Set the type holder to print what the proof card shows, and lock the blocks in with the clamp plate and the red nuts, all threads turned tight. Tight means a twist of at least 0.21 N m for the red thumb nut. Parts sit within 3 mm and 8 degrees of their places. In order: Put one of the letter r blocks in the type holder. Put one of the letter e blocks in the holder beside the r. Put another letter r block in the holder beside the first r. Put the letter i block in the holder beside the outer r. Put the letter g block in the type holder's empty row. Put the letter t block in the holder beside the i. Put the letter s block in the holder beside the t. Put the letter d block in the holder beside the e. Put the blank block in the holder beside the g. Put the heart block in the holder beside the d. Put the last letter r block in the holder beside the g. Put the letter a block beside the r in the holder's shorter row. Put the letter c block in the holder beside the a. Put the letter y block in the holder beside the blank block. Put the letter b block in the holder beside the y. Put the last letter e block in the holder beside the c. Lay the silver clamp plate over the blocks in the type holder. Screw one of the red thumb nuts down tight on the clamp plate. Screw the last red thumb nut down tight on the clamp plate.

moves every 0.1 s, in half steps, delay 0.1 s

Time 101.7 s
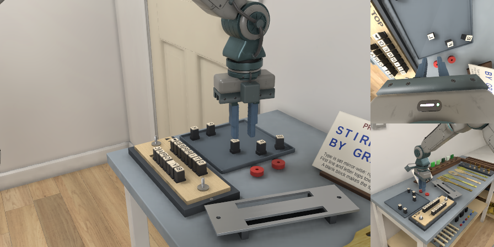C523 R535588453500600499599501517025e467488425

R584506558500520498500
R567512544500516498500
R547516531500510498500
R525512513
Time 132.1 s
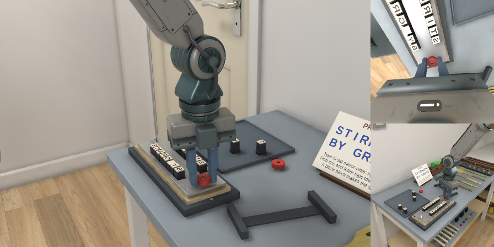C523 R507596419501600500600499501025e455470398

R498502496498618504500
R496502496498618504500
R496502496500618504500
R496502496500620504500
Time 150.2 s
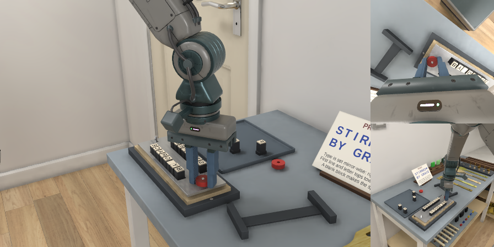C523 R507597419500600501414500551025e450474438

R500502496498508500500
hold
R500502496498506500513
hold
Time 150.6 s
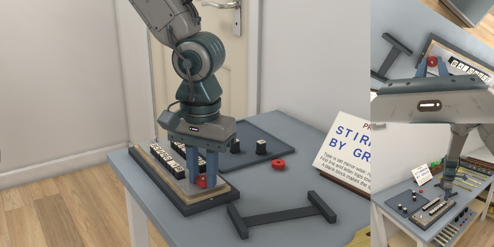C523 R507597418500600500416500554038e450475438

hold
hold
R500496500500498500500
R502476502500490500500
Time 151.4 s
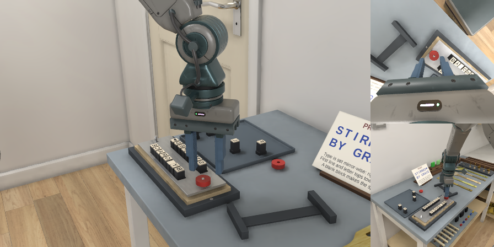C523 R511590421500600500402500518038e448471436

R539496527502400500500
R541498527502398500500
R541498527502398500500
R541500531502400500500
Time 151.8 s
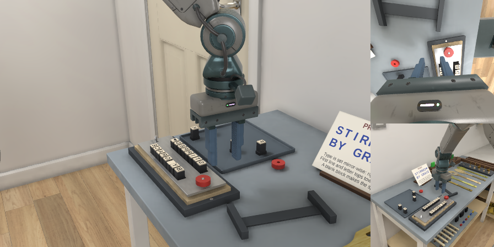C523 R520589427500600500416500446038e453474431

R541500529502400500500
R541502529500398500500
R541500529500398500500
R541500529502400500500
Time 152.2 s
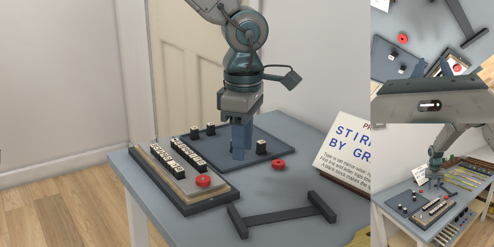C523 R529589433500600499476499403038e459478426

R541500527502400500500
R541502527502398500500
R541504529502398500500
R541508529502398500500
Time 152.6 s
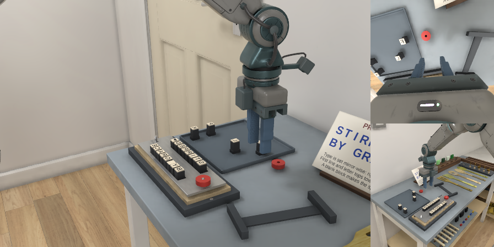C523 R539589440499600500558500418038e466485422

R539510527502400498500
R536516524502404498500
R530520521500410498500
R521524514500426500500
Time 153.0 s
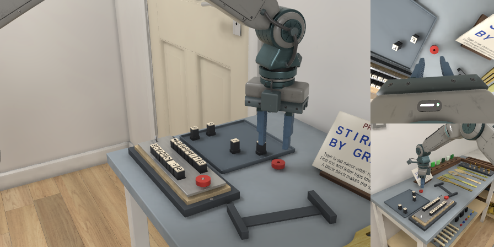C523 R546592444500600500594500467038e472494419

R509522507500448500500
R502512502500472500500
hold
R500500500
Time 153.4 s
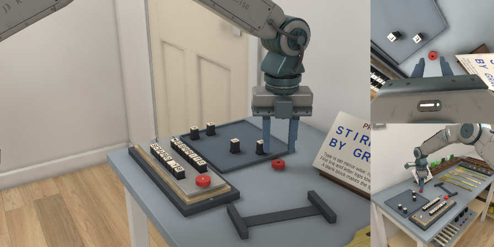C523 R547595445500600499600500492038e474497418

hold
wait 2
R502520500
R502540500
R502544500
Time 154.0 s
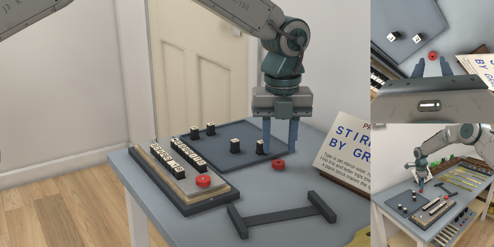C523 R547599445500600499600500491038e475500419

R500532500
R500518500
R500510500502500498462
hold
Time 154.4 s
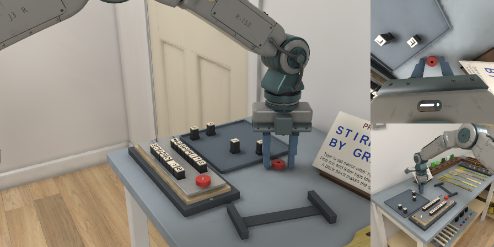C523 R547604445500600500600500491038e476503419

R500500498500500500500
R500500500
R500494500
R500468500
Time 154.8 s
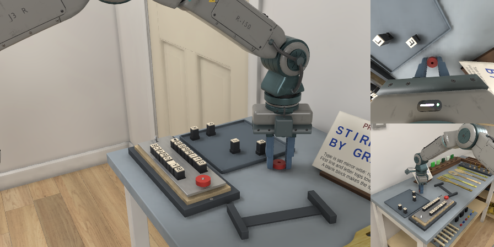C523 R547604445500600500600500491026e476502419

R498440502500494500500
R483428506500470500500
R465434510500444500500
R446456518500426500500
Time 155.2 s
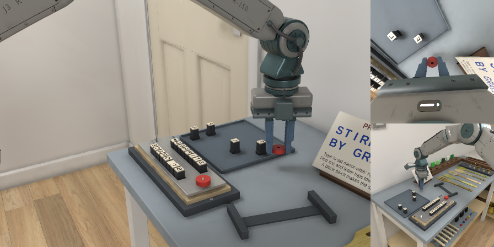C523 R544591446500600500599500513026e472493416

R433476525502418500500
R424490528502414502500
R423494525500414500500
R422498527500416500500
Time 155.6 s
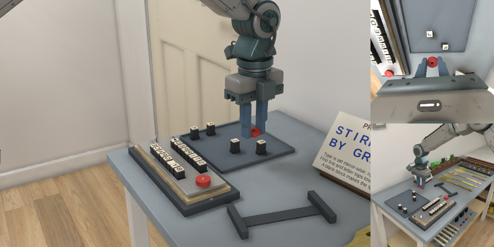C523 R530588451500600500578500563026e466482413

R422498527500416500500
R423500525502414500500
R423498525502414500500
R423498525500416502500
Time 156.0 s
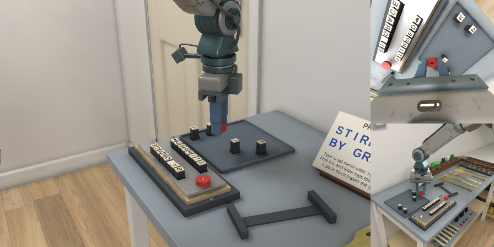C523 R514588457501600500525500597026e461476410

R424500528500416502500
R424502528502416500500
R425500526502416500500
R427504526502420500500
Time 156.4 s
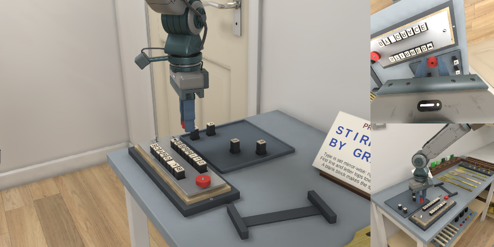C523 R497588463500600500463500593026e458473408

R433510523500426500500
R450516516500438500500
R467518510500456502500
R483514506500476502500
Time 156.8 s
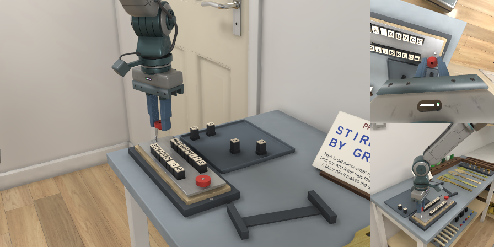C523 R485590467501600500422501562026e459474408

hold
R500500500
hold
hold
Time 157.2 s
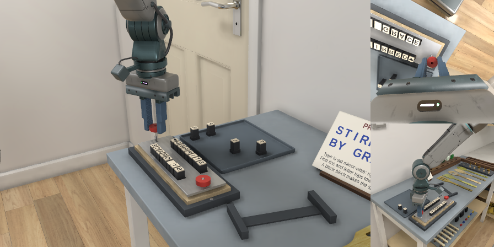C523 R483592468500600500418500557026e459474408

hold
R502504498
R502506498
R500508498
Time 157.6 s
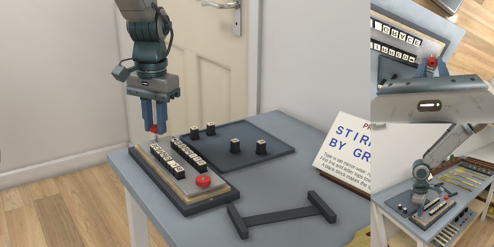C523 R484592468500600500418500557026e460474408

R498508498
R498508498
R498508498
R498508500
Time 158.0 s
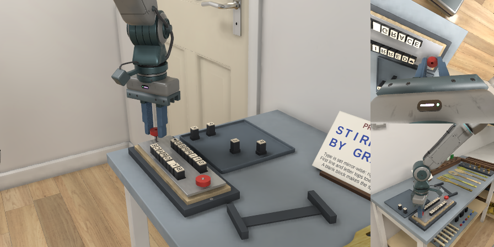C523 R483594467500600499418500557026e460475409

R500506500
hold
hold
R500500500
hold
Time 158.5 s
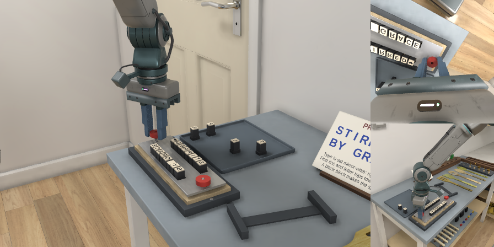C523 R483595467500600500418500557026e461476409

hold
R500504500
R500508500
R502508500
R502506500
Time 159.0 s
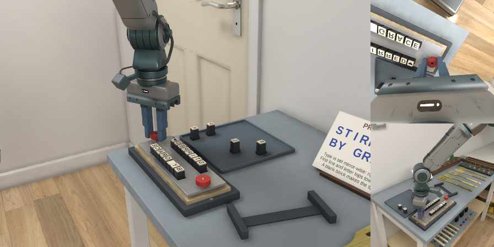C523 R484596467500600500418500557026e461476409

R500504500
R500502500502504500500
R500502498502530500500
R500502498500560500500
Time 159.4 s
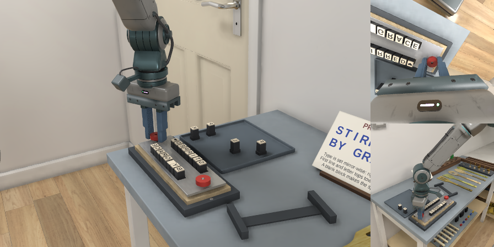C523 R484596467500600500423500564025e461476411

R500502498500588500500
R500502498500606500500
R500504496498616502500
R500504496498618502500
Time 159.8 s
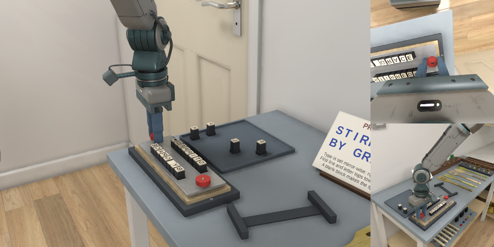C523 R483596467500600500486500599025e456472417

R500504496498618500500
R501504494498618500500e471486545
R501504494498618502500
R499504494496618502500
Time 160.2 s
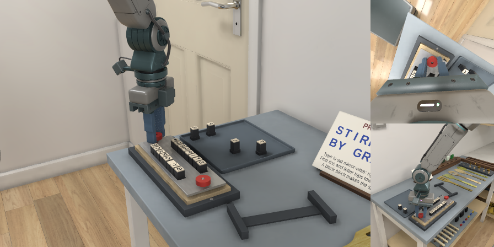C523 R483596468501600501567499574025e450469425

R499504494496620502500
R499504492496620502500
R499504492498618504500
R499504492498618504500
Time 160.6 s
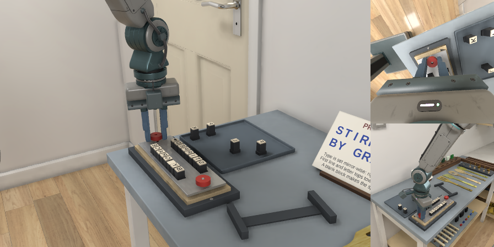C523 R483596468501600501600499496025e445467433

R499504494498618502500
R499504494498618502500
R499504494498618502500
R499504494498618502500
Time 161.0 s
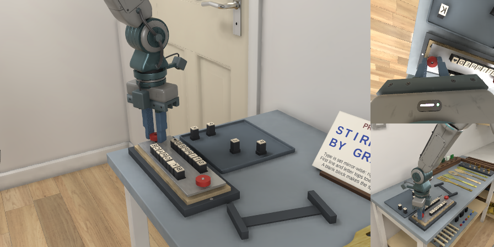C523 R483596468501600501553500415025e439467441

R499504494498618502500
R501504494498618502500
R501504494498620502500
R501504494498620502500
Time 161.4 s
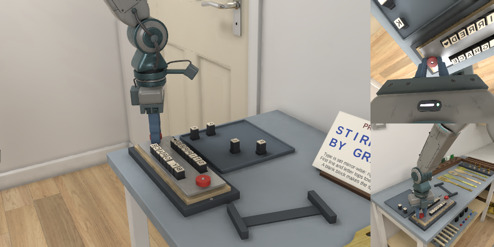C523 R483596468501600501479501402025e434468448

R500502496498618502500
R502502496498618500500
R502502496498618500500
R502502496498618500500
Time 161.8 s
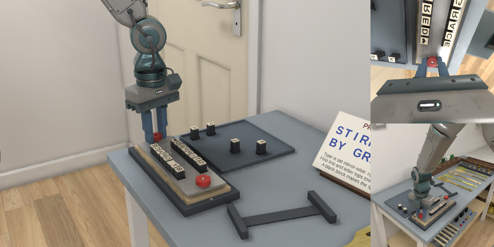C523 R483596468500600501407501463025e429470456

R503502494498618500500
R505502494498618500500
R505502494498618500500
R505502494498618500500e473530547
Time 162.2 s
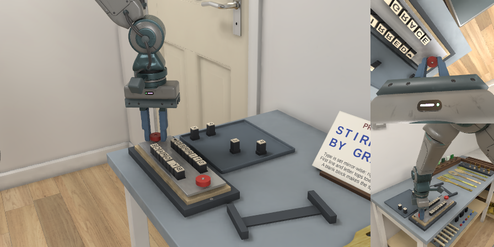C523 R483597468500600501412500547025e423474464

R505502493498618500500
R505502493498616500500
R505502493498600500500
R505500493498578498500
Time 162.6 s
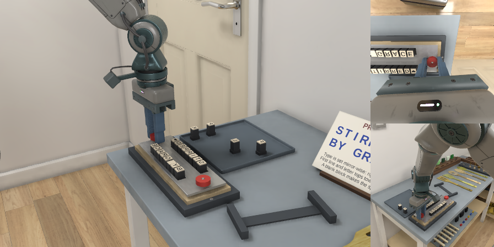C523 R483597468500600501470499595025e418479472

R505500493498544498500
R505500493498516500500
hold
hold
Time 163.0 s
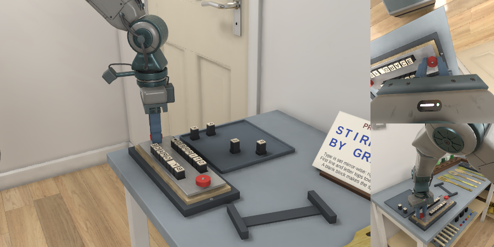C523 R483597468500600501482499598025e417481474

R505500491498500498511
hold
R502502496
hold
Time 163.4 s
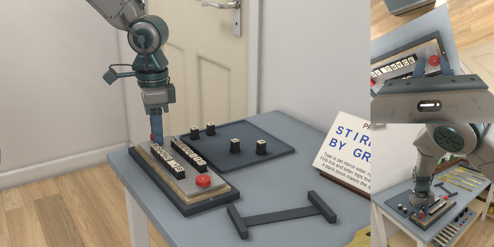C523 R484597467501600501483500599036e417481474

R500502500500494502500
R498500500500470502500
R498500500500442500500
R498500500500414500500
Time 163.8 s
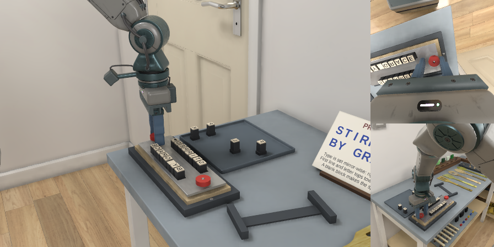C523 R484597467500600500462500592036e419479472

R500500500500394500500
R500500500500384500500
R500500498500382502500
R500500498500382502500e524482466
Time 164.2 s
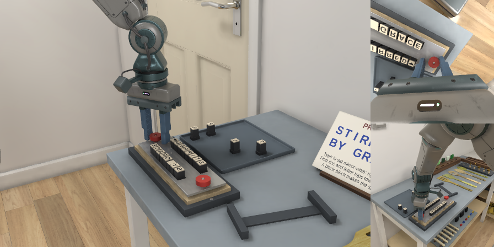C523 R483597467500600500406500534036e424474464

R500500500502384500500
R498500500502384500500
R500498500500384502500
R500500500500382502500
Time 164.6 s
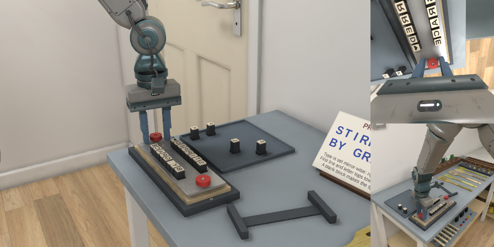C523 R484597467500600500413500450036e429470457

R500500502500382502500
R500500500502384500500
R500500500502384500500
R500500500500384500500
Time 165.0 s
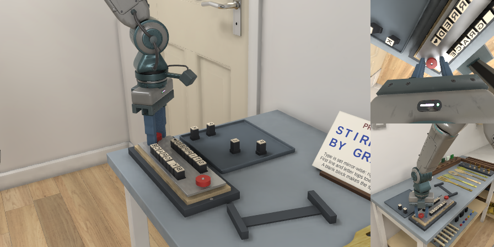C523 R484597467501600500493500400036e435468448

R498500500500384502500
R498500500502384502500
R500500500502382500500
R500500500502382500500
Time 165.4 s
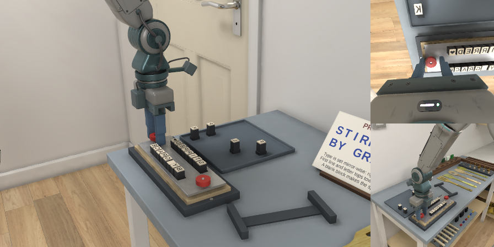C523 R484597467500600500564500424036e440467440

R500498502500384500500
R500498500500384500500
R500500500502384500500e519502470
R500500500502384500500
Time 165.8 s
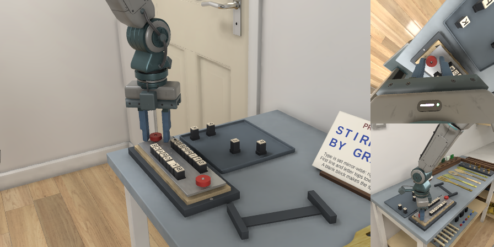C523 R484597467500600500600500500036e445467433

R500500500500384500500
R498500500500384500500
R498500500502384500500
R500500500502382500500
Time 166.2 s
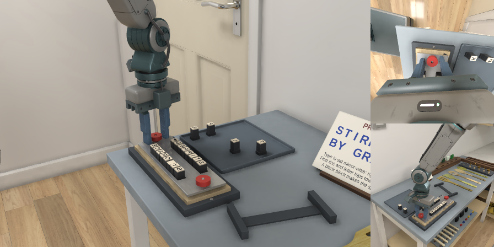C523 R484597467500600500564500576036e450469426

R500500500502382500500
R500500500502384500500
R500500500502384500500
R500500500502384500500
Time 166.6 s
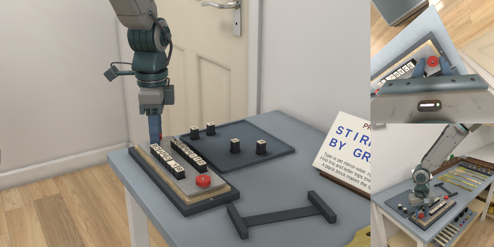C523 R484597467500600500483500598036e456472417

R500500500502386500500
R500500500502402498500
R500500500500426498500
R498500502500458500500
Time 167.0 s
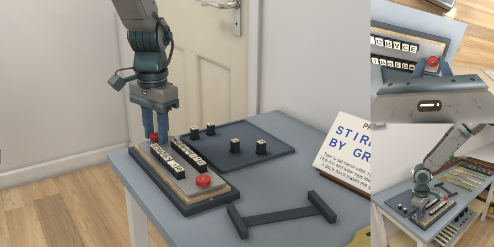C523 R484597467501600500422500562036e461476410

R500500500
hold
hold
R500500500500500500464
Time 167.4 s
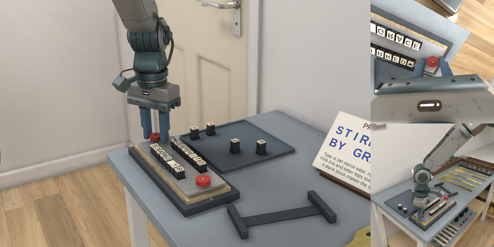C523 R484597467500600500418500557036e461476409

hold
hold
hold
R500500498500506500500
